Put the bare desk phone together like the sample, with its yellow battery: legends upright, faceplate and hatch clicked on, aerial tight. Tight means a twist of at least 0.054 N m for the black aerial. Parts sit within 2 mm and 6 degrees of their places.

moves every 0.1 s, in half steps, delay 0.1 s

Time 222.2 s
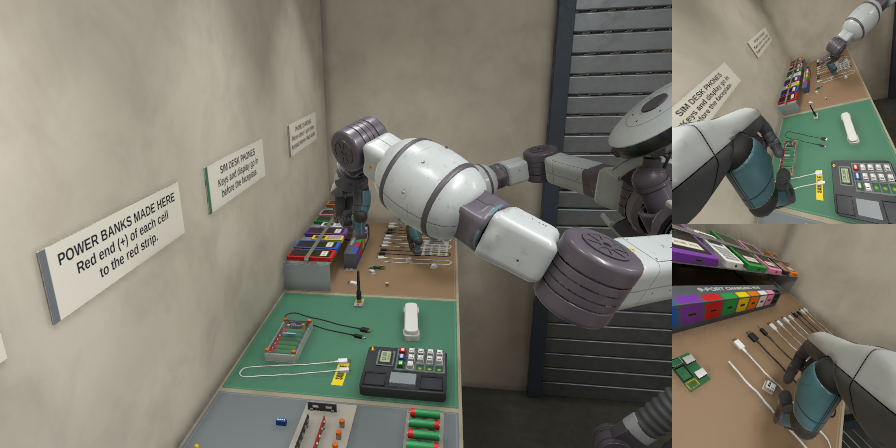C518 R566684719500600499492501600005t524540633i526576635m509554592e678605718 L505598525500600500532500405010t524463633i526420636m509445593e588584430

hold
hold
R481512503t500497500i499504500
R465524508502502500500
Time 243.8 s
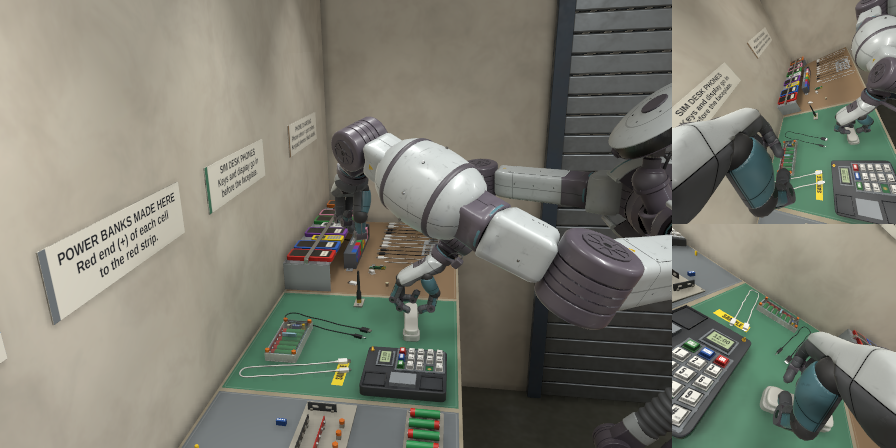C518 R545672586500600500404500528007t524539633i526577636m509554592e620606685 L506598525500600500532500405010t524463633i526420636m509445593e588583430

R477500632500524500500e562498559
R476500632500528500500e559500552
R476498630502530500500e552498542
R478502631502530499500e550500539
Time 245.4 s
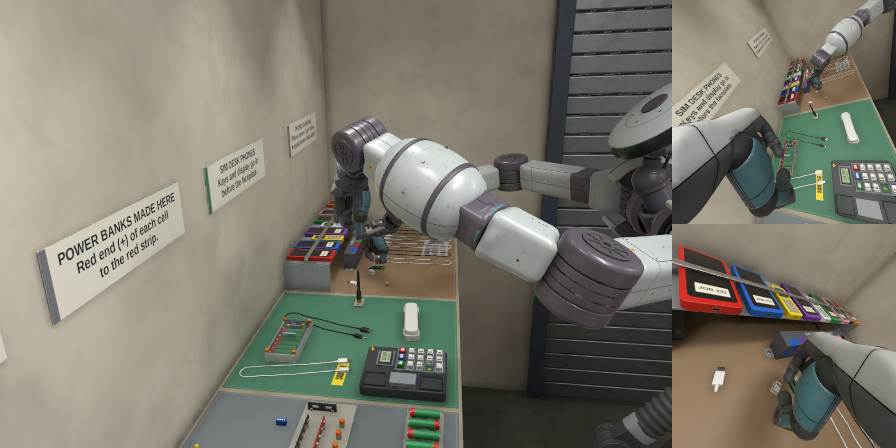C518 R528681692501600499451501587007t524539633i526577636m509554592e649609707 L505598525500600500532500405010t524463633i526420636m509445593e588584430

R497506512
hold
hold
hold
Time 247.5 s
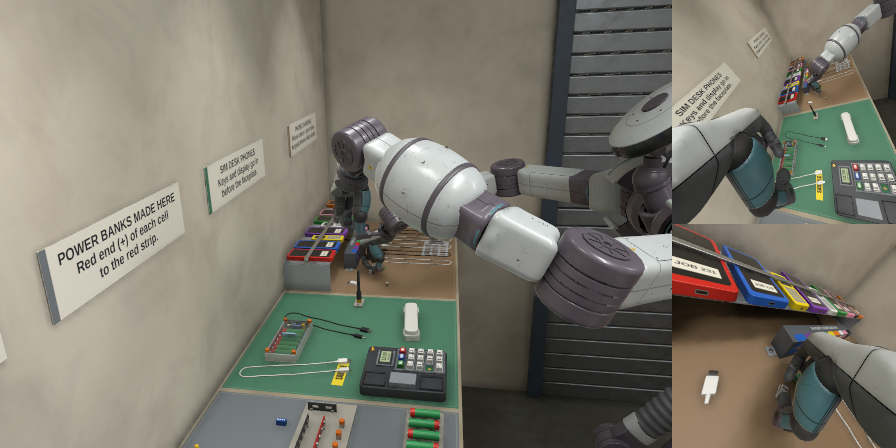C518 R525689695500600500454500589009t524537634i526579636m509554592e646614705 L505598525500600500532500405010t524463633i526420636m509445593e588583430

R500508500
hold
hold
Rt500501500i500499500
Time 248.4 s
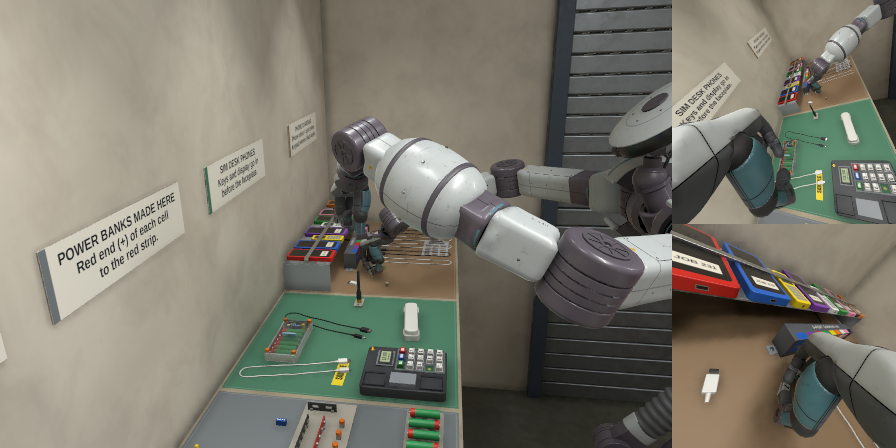C518 R525691695500600500454500589004t524541634i527576636m509554592e646614705 L505598525500600500532500405010t524463633i526420636m509445593e588583430

Rt501502497i501496497m500500496
Rt501504498
Ri501496499
Rm500500496
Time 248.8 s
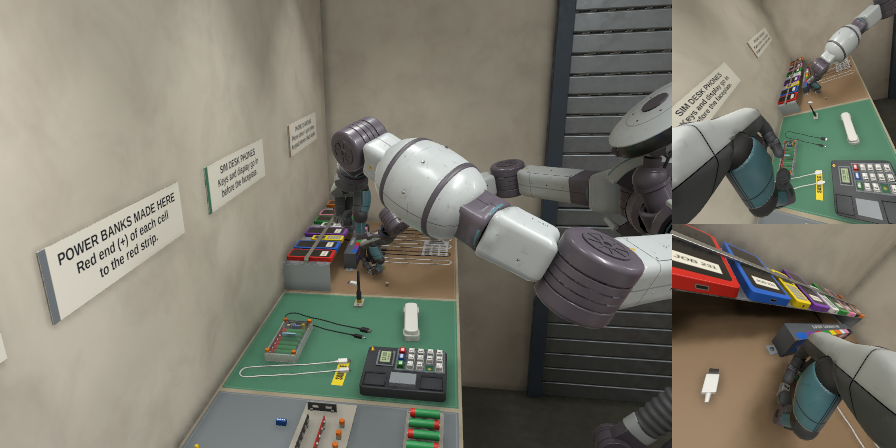C518 R525691695500600500454500589004t524540633i527575635m509555589e646614705 L505598525500600500532500405010t524463633i526420636m509445593e588583430

Rm500500496
Rm500500496
R500494500m500500496
R500482500
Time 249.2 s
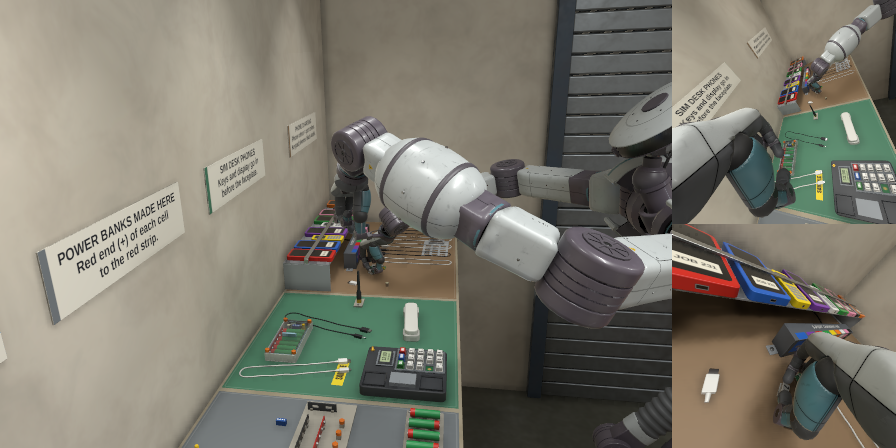C518 R525690695500600500454500589004t524540633i527575636m509555584e646614705 L505598525500600500532500405010t524463633i526420636m509445593e588583430

R501466486500496500500m500500496e505482505
R506456467500486500500e505476505
R510452434500472498500e511478507
R514452401500458500500m500501498e516478510
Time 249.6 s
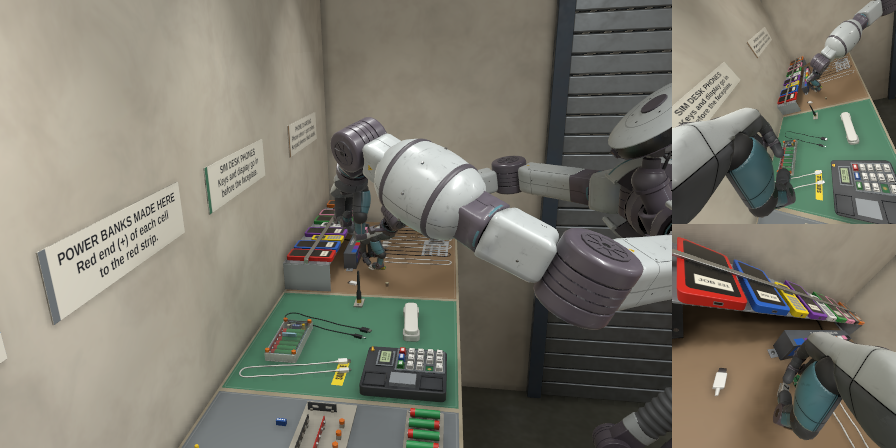C518 R526681688500600500444499583004t524540633i527575636m509555580e648610706 L505597525500600500532500405010t524463633i526420636m509445593e588583430

R520462377498450500500e511484507
R520464371498446500500e505486503
R518462370498446500500e500486500
R520470371499446498500e493490496
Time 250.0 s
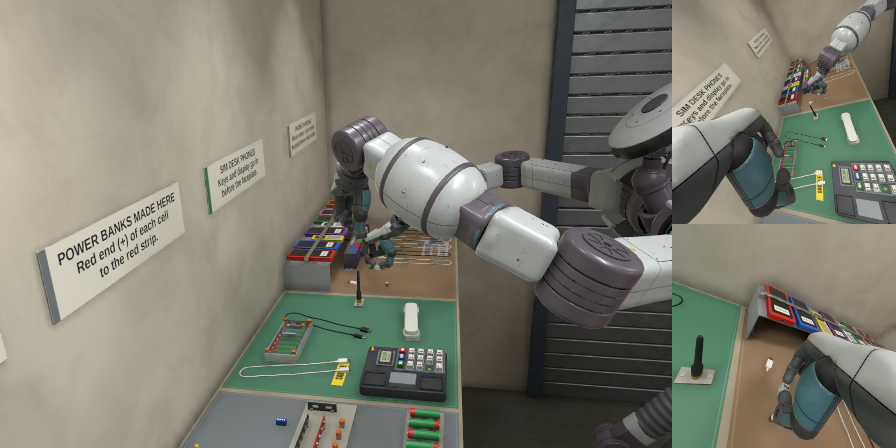C518 R530673660500600501417499555005t524540633i527575636m509556579e649607707 L506598525500600500532500405010t524463633i526420636m509445593e588584430

R518468369498444500500e487486493
R518470369498444500500e482488489
R518480369496444499500e477494486
R519498367496444499500e469500482
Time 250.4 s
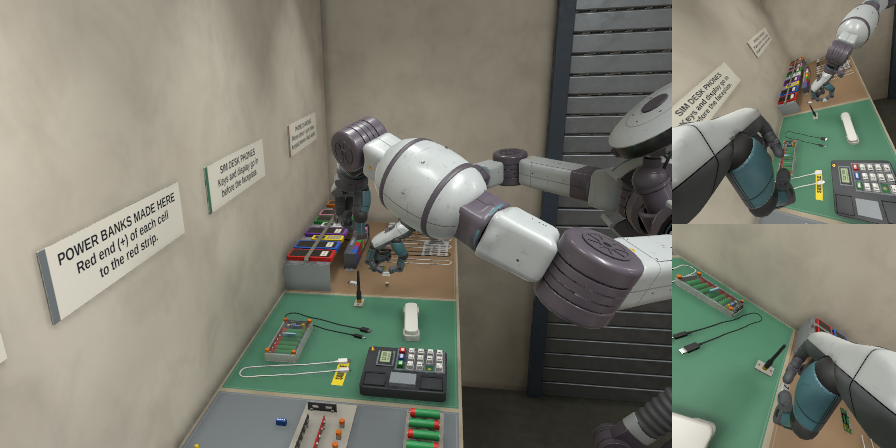C518 R533667635499600501402499522005t524540633i527575636m509556579e647604706 L506598525500600500532500405010t524463633i526420636m509445593e588584430

R521512365499444498500e461506476
R519512367499444498500e457506473
R519510365496442499500e451504465
R521514365496442499500e445506457
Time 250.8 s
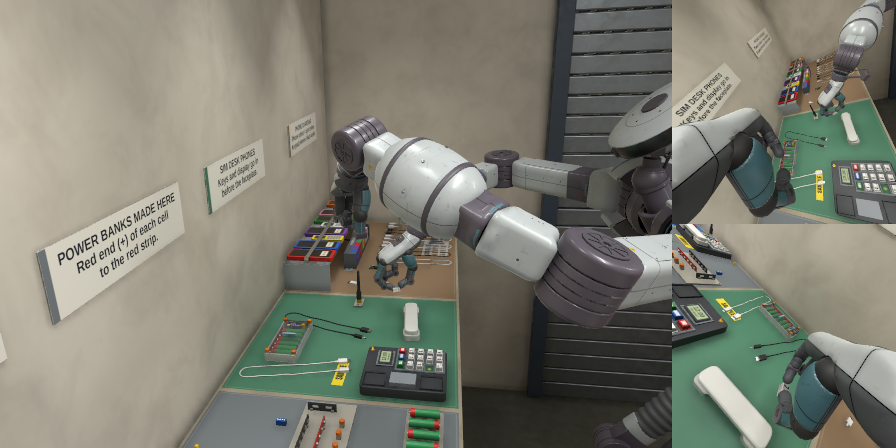C518 R538669603500600501403500474005t524540633i527575636m509556579e635605698 L505598525500600500532500405010t524463633i526420636m509445593e588584430

R519510367498444500500e443506455
R519510367498444500500e437508445
R519512365496444499500e435510439
R519512365496444499500e432510432
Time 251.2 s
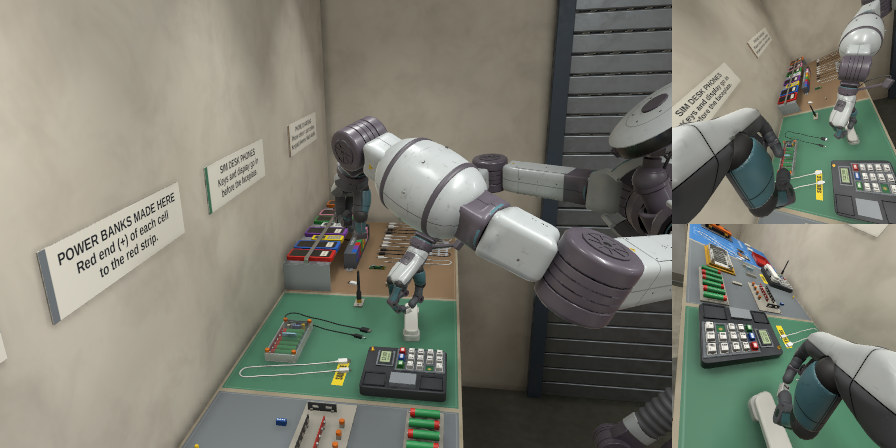C518 R541671577500600501419501441005t524540633i527575636m509556579e625605690 L506598525500600500532500405010t524463633i526420636m509445593e588584430

R517512364498444500500e430514423
R519514365498444500500e431520413
R517516374498448500500e439522415
R517526391498454500500e448532419
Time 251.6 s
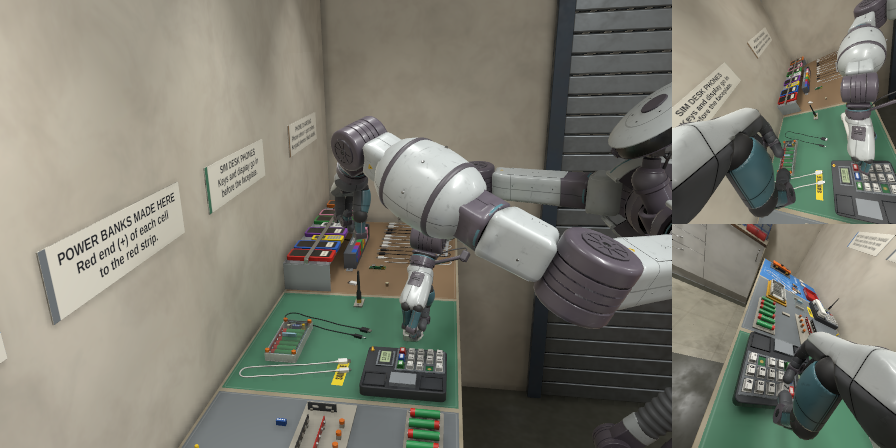C518 R546674545500600501455501411005t524540633i527575636m509556579e607609669 L505597525500600500532500405010t524463633i526420636m509445593e588583430

R512524417498464500500e461530435
R509518440498476500500e475524453
R506510467498486500500e486516472
R501502486
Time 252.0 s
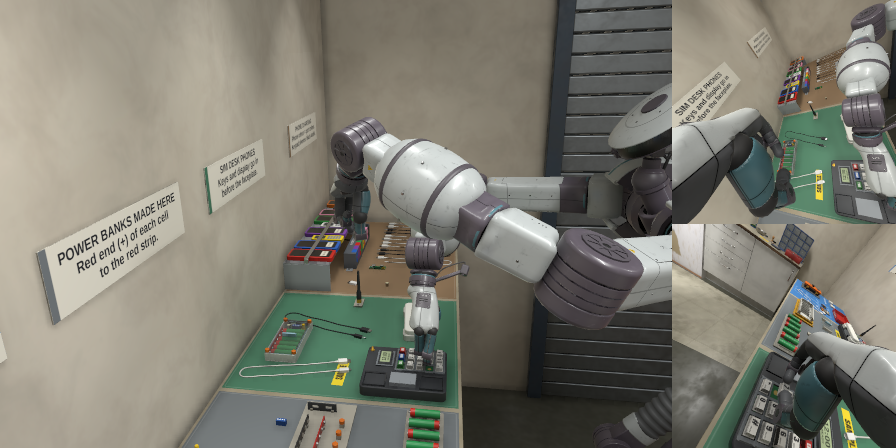C518 R547678531500600501474501403005t524540633i527575636m509556579e600614658 L505598525500600500532500405010t524463633i526420636m509445593e588583430

hold
hold
R502502500502500500500
R502510500511500499500
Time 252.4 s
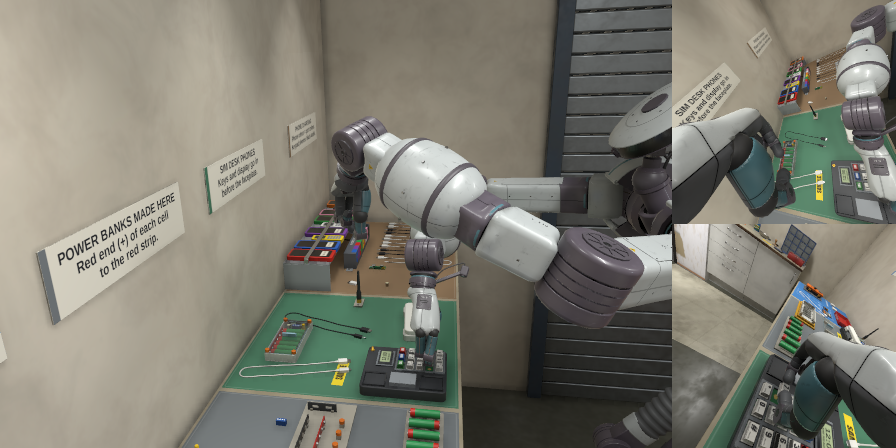C518 R548679531500600500474500403005t524540633i527575636m509556579e600614657 L506598525500600500532500405010t524463633i526420636m509445593e588584430

R502518500519500497500
R500518498517500498500
R500514500
R500510500
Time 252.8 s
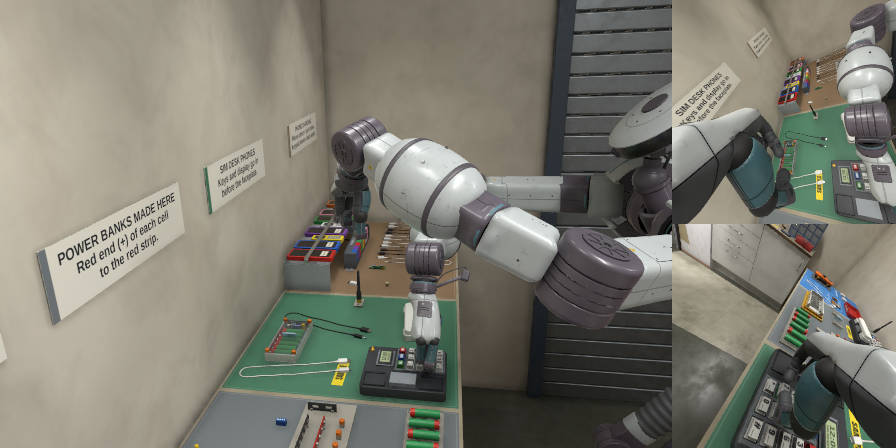C518 R548682531502599511474511404005t524540633i527575636m509556579e597611653 L505598525500600500532500405010t524463633i526420636m509445593e588584430

R500508502
R500504500
hold
hold
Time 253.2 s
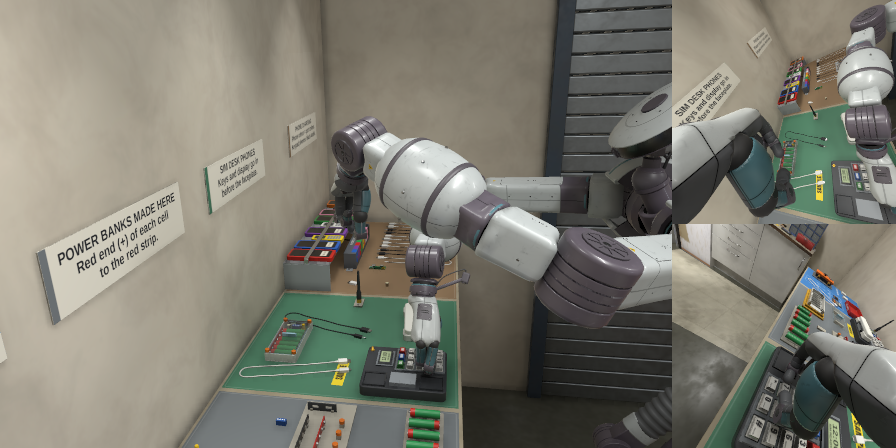C518 R548683531502599511474511404005t524540633i527575636m509556579e597612652 L505598525500600500532500405010t524463633i526420636m509445593e588584430

hold
Rt501503499i500497499
Rt500501500i500499500
Rt500499500i500501500
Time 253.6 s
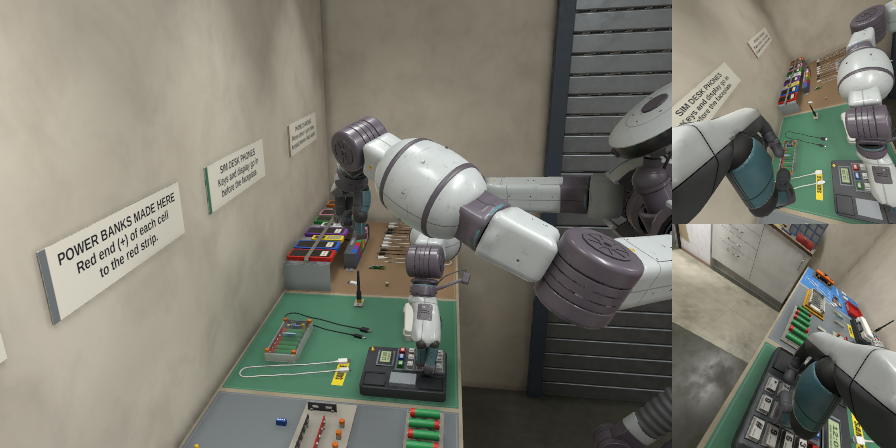C518 R548683531502599511474511404005t525540633i527575636m509556579e597612652 L505598525500600500532500405010t524463633i526420636m509445593e588584430

hold
Rt500498500i500502500
Rt500498500i500503500m500499505
Rt500499500m500500507
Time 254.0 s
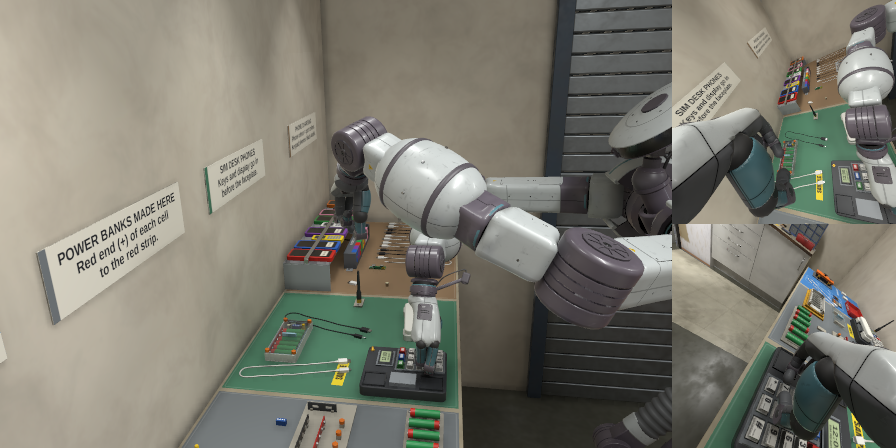C518 R548683531502599511474511404007t525538633i527577636m509555580e597612652 L505598525500600500532500405010t524463633i526420636m509445593e588584430

Rm500500507
Ri499501500m500500508
Rm500500507
R500498500m500499506
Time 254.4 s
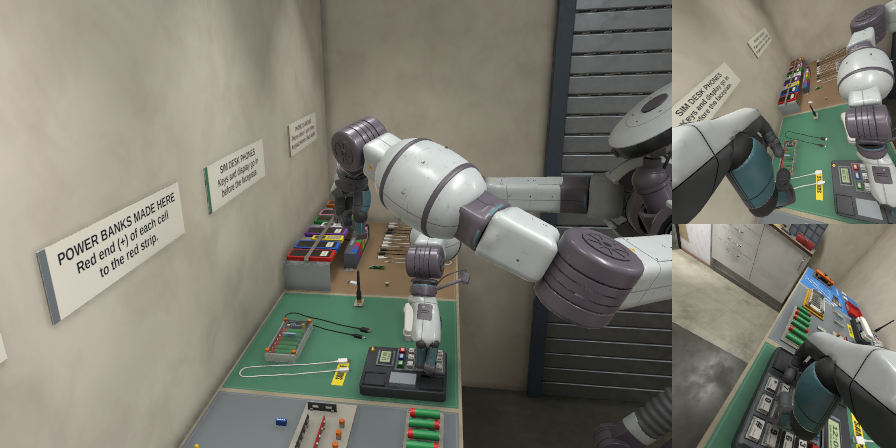C518 R548683531502599511474511404008t524538633i526578636m509555588e597612652 L505598525500600500532500405010t524463633i526420636m509445593e588584430

R500488500
R500476500
R500462500e500474502
R500458500500500498500e500470502
